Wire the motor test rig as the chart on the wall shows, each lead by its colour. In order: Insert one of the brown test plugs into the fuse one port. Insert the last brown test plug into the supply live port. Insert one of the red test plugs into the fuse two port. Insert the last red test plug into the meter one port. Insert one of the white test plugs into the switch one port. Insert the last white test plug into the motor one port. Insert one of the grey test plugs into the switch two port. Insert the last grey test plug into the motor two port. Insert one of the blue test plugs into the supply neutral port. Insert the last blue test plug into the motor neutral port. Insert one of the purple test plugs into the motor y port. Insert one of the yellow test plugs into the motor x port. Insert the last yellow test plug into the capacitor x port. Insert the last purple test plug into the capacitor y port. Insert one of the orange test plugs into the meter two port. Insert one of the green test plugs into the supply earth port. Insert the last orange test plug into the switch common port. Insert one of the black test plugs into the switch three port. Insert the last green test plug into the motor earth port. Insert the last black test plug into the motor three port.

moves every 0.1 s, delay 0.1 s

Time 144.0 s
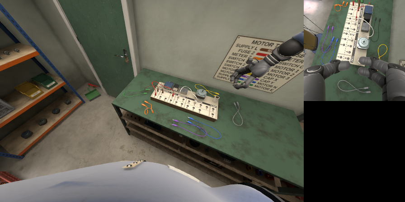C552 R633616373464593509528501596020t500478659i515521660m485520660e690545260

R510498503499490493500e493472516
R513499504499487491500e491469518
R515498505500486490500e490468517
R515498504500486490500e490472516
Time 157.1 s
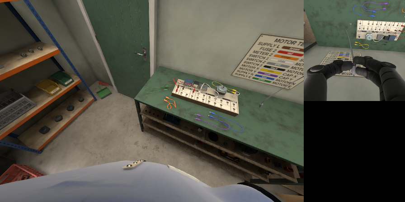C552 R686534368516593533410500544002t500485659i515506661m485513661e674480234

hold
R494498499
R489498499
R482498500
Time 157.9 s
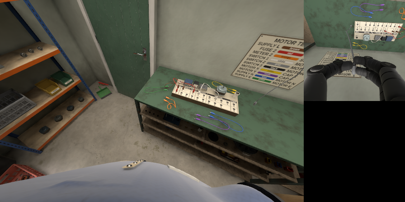C552 R674534369517593534410500544002t500485659i515506661m485513661e672476235

R449500501e494493509
R443507502t500504498e494493511
R436516502i500496498m500496498e494494515
R428528502t500505497i500495497m500495497e494496521
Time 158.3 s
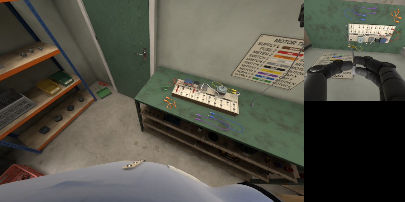C552 R651536370517593534410501544002t500485659i515506661m485513661e668471241

R424539502499500501500t500506497e491496528
R424545504498503502500i500495497m500494497e485494539
R428546507496507504500t500507496i500494496e480493549
R437547508491515507500e475495559
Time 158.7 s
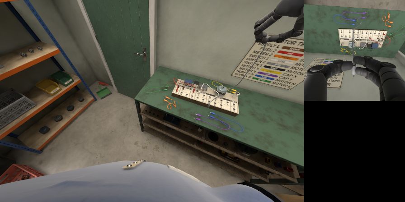C552 R618554372518593531412501548002t500485659i515506661m485513660e660466258

R449547509487523511500e476504563
R462547512485529515500e486519558
R473548512485533518500e499533549
R486548512486536522500e518548533
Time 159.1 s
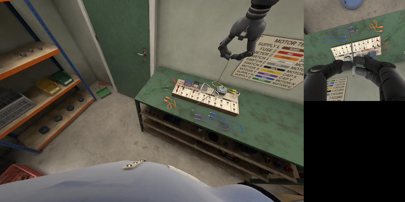C552 R598576376508599507436500577002t500485659i515506661m485513660e653471283

R495547512488539525500e534558515
R504543511492538525500e543561495
R510540510496536524500e550566478
R513537510499533523500e552571468
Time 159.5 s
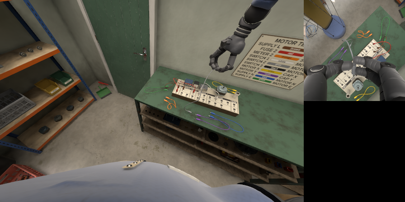C552 R596597381473596496488501599002t500485659i515505660m485513660e668496283

R515533510502530522500e548569459
R516531509504529520500
R516530508505528519500
R518531509508528518500
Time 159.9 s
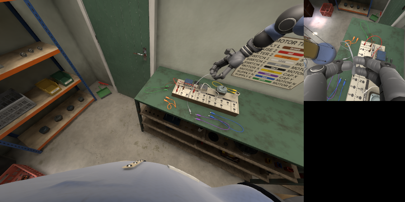C552 R601612386447583516532502595002t500485659i515505660m485513660e685524266

R520532509510529518500e525556443
R519530508510528517500e519548447
R514520505509520512500e512534461
R508513503507513507500
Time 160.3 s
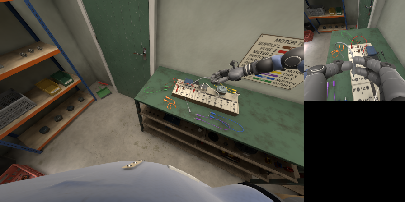C552 R608625391441566547566504575002t500485659i515505660m485513660e693542247

R505510502506510504500
R504510502505509504500
R505510502505509504500
R504510501505509504500
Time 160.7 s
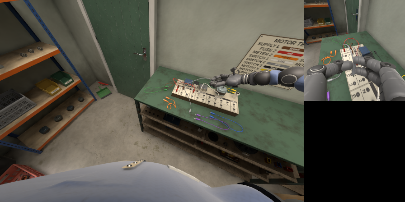C552 R611630393445558560576504565002t500485659i515505660m485513660e695548241

R503509501505509504500
R503509502505509504500
R503509502505508504500
R503513503506510505500
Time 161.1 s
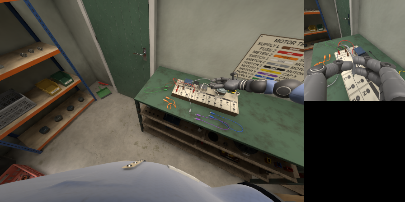C552 R613634395450550571583505555002t500485659i515505660m485513660e695553238

R504521505510516506500e500528494
R505526506512520506500
R506530506515523507500
R505531507516524506500
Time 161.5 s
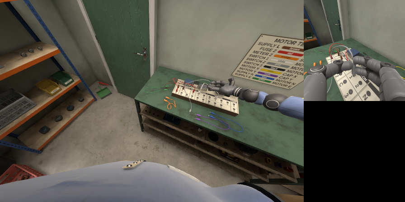C552 R616643398464536586593506536002t500485659i515505660m485513660e694564240

R504530507515523504500
R503528507514521503500e486545540
R503526506512517502500e483545539
R502524505510513501500e483541533
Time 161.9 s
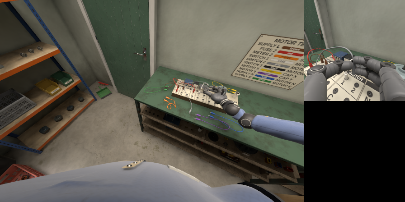C552 R619656401491516598599508507002t500485659i515505660m485513660e689581254

R501519503
R500514501
R499505499501501500500
hold
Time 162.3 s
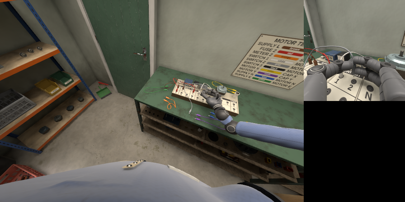C552 R620664402499510600600508500002t500485659i515505660m485513660e686589259

R498498500
hold
hold
hold
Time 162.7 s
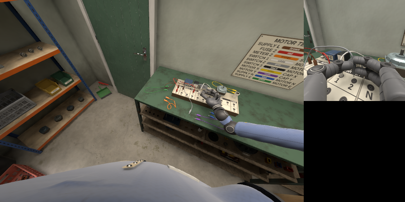C552 R620664403500510600600508499002t500485659i515505660m485513660e686589260

R500499500
hold
hold
R498502496500500498500
R498505493501500497500
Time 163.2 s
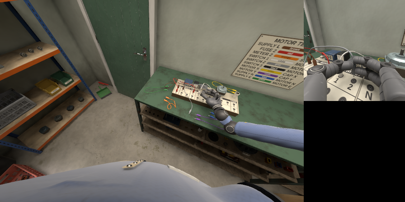C552 R620664403500510600600508499002t500485659i515505660m485513660e686589260

R498505495501500498500
R498504500
R499503503
R499502504
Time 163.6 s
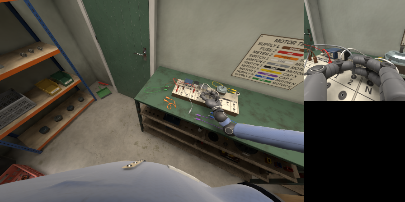C552 R620667402500509600600505500002t500485659i515505660m485513660e685591261

R499502502
R499502500
R499502498
R499502498i500495497m500494497
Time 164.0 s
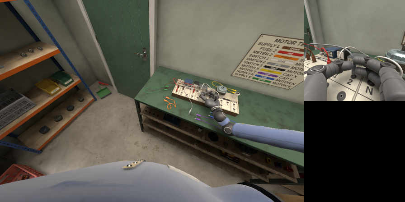C552 R620668403500509600600505500002t500485659i515505660m485513660e685592261

hold
R498501499
hold
hold
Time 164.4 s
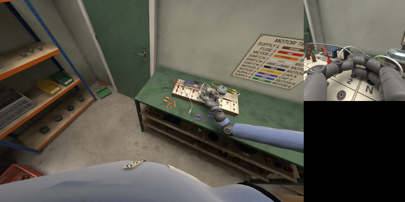C552 R620669403500509600600505499002t500485659i515505660m485513661e685593261

R499501498t500508495i500494496m500492496
R499502498t500513492i500490494m500489494e499499504
R499504498t500516490i500488492m500486492e499500504
R498507499
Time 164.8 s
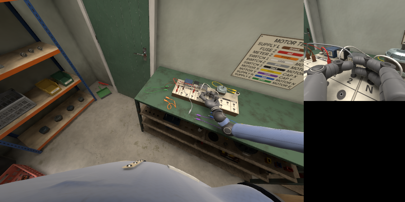C552 R620669403500508600600505499001t500485659i515505660m485513661e684592262

R498507499i500488493
R498508498
R498508498t500516490
R498507499m500485492
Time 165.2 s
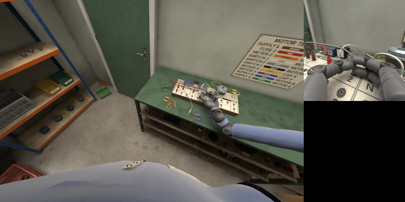C552 R620671403500508600600505499001t500486659i515504660m485513661e684594263

hold
R499505498
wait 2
R498502498t500514491i500490494m500487493
R498499498t500506495i500500497m500495496
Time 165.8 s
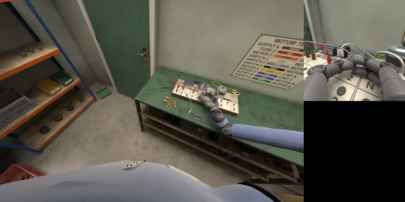C552 R620671403500508600600505499000t500486659i515504660m485513661e684594263

Rt500496498i500512499m500504498
R499499497t500492500i500516500m500507499
R499498496t500491501i500516501m500508500
R499497496t500494501i500509501m500505500
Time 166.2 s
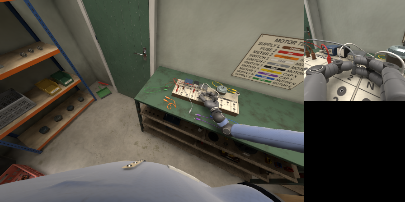C552 R620671402500509600600505499013t500481658i515516659m485517660e684593262

Rt500498500i500503500m500502500
hold
Ri500499500
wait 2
R499497496
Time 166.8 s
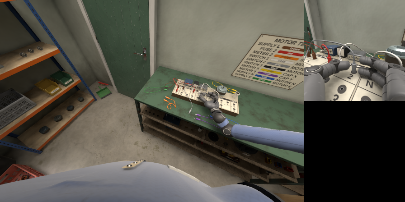C552 R620671402500509600600505499021t500477658i515521660m485521660e684593262

R499496491
R498492481
R498487472500499500500e509489480
R498478466498492499500e516471466
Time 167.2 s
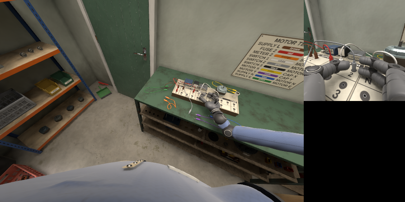C552 R620669395500509600600505500021t500477658i515521660m485521660e687591256

R495472467496484499500e520457454
R493474474493477498500
R492478486492472497500
R493481491490470497500
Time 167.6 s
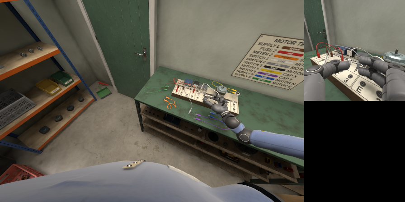C552 R617659384475516596597503524021t500477658i515521660m485521660e694573237

R493483493489467495500
R494485495490464493500
R494485497490463492500e500479517
R493487498491462490500e498476535
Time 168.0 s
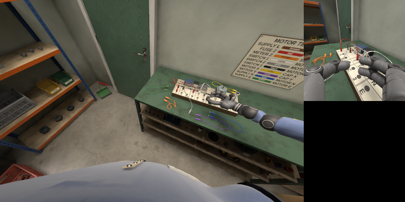C552 R613653381436532570574502567021t500477658i515521660m485521660e695562233

R492487498492460489500e494475555
R493488499493460488500e489474568
R493490500495465489500e485477570
R493493500497469489500e481483568
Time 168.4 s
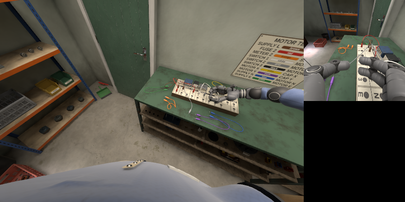C552 R609650379416548524528502596021t500478658i515521660m485521660e691552257

R492493500499470489500e475481571
R491495499500470490500e469476575
R491495500501469490500e462475579
R491496500502469490500e456474578
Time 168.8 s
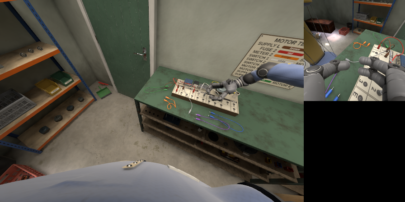C552 R607649377422561487484501599021t500478658i515521660m485521660e680544285

R490496499502470490500e451474574
R489496498504469490500e448470568
R489497497505468490500e444463563
R489496498506467491500e441458557
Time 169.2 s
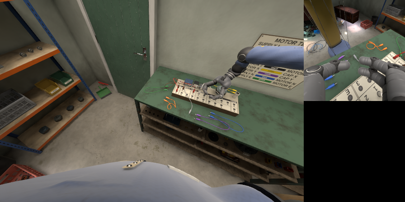C552 R604648375443572460442500582021t500478658i515521660m485521660e661531311

R489496497509462491500e439459551
R487497495511457491500e441459542
R486497494513453493500e452464529
R487496493515450496500e463465516
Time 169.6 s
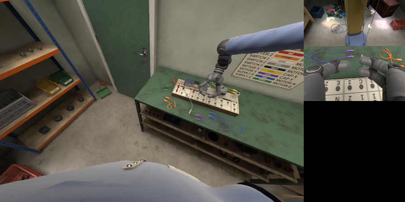C552 R601649373480583449407500536021t500478658i515521660m485521660e641513326

R487497492516448499500
R487497491516448502500e495478494
R487497491515449505500e519496484
R489498491514449508500e528502478
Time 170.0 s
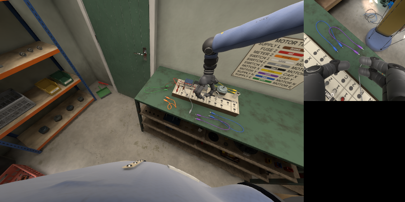C552 R597648370514594469409500459021t500478658i515521660m485521660e639503323

R490500492511450511500
R489501492508452512500
R488503492506454512500e527501474
R489505493504456512500e525505476
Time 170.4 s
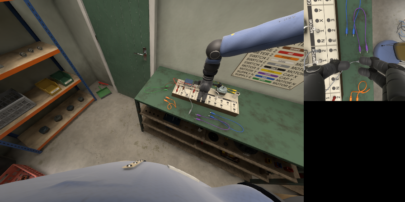C552 R592649368512599495464500407021t500478658i515521660m485521660e650502312

R490509494501457512500e524510480
R490514493499458512500e517513488
R489517493498458511500e508512497
R487524493497456508500
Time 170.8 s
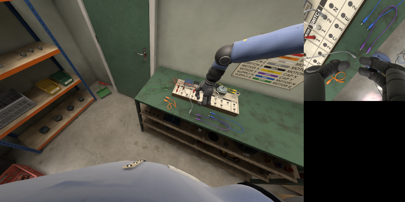C552 R587655366496600498530499405021t500478658i515521660m485521660e656505308

R485530492497455506500
R486528493498464503500e493523519
R490521494500475501500e502530511
R495511496500487501500e507524503
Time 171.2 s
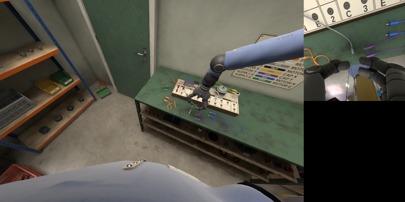C552 R582667363493599490578499438021t500478658i515521660m485521660e653515315

Re506512499
hold
hold
hold
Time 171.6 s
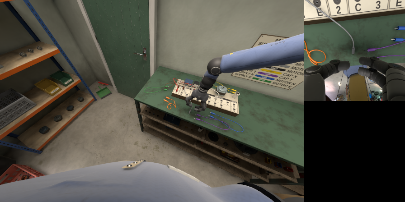C552 R581669362493599490583500444021t500478658i515521660m485521660e654517316

hold
R500506502504500497500e505514500
R502515506509500494500e506525502
R503526510514500491500e506539505
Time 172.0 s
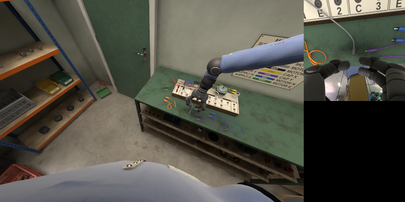C552 R582671363496600494583500444021t500478658i515521660m485521660e655522316

R504532512516500489500e505548507
R503530510513500491500e506547504
R501523506508500495500e505540501
R500515503e505530498
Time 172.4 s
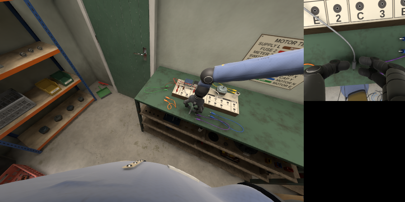C552 R584684368509599512583500444021t500478658i515521660m485521660e657540318

R500509501e506522496
R500504500e505511496
Re502504498
hold
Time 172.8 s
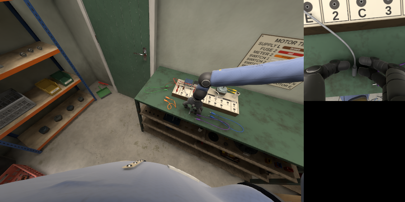C552 R584688369509599514583500444021t500478658i515521660m485521660e658546317

hold
hold
hold
hold
R499499499
